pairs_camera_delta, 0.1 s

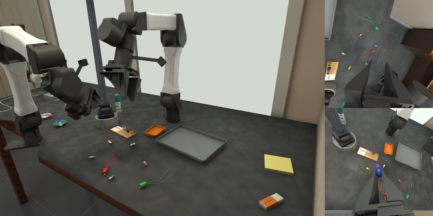R -216 -18 754, 50 49 71, 86 -31 -39, 13. L -101 -34 653, -14 99 -9, -47 -15 -87, 36. Camera 444, -5 -92 -38

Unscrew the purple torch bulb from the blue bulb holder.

R: position x=+12 y=-5 z=-26 rotation rx=+9.8 ry=+9.9 rz=+7.3 grip=-10 | L: position x=-16 y=-13 z=+8 rotation rx=-2.4 ry=+7.8 rz=+1.9
